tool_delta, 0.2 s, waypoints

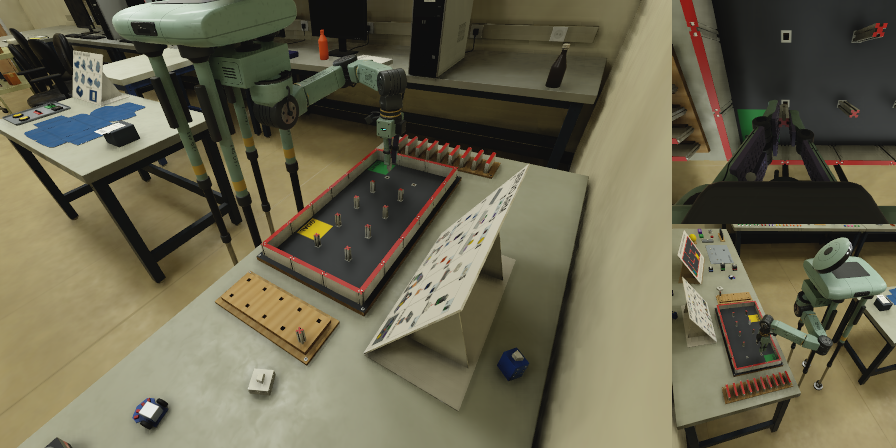R 139 536 973, 0 100 0, -57 0 -82, 11. Base. Camera 1382, -5 64 77, 100 7 0

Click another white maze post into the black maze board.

R496502516500500500489 B500500500
